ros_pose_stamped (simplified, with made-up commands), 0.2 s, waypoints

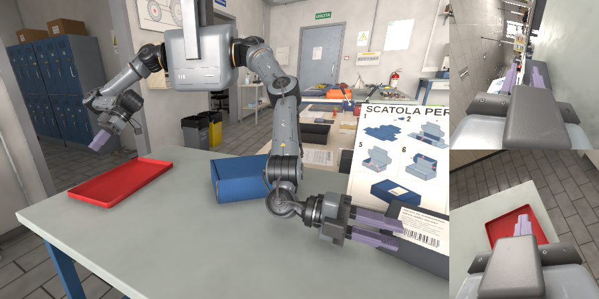R 493 -229 149, 70 -33 -64, -42 -91 0, 0. L 655 599 75, 29 96 0, 0 0 -100, 30. Base. Camera 1046 390 377, -90 -26 -35, -26 97 -4
right_pose: {position: {x: 0.4934, y: -0.2293, z: 0.1490}, orientation: {x: 0.884, y: -0.196, z: 0.414, w: 0.092}}
right_gripper: {position: 0.0000}
left_pose: {position: {x: 0.6554, y: 0.5993, z: 0.0752}, orientation: {x: -0.699, y: 0.104, z: -0.106, w: 0.699}}
left_gripper: {position: 0.0300}
base: {forward: 0.0000, left: 0.0000, turn_left: 0.000}

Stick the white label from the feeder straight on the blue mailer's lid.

right_pose: {position: {x: 0.4933, y: -0.2297, z: 0.1490}, orientation: {x: 0.884, y: -0.196, z: 0.414, w: 0.092}}
left_pose: {position: {x: 0.6560, y: 0.6019, z: 0.0743}, orientation: {x: -0.700, y: 0.105, z: -0.106, w: 0.699}}
base: {forward: -0.0001, left: 0.0000, turn_left: 0.000}
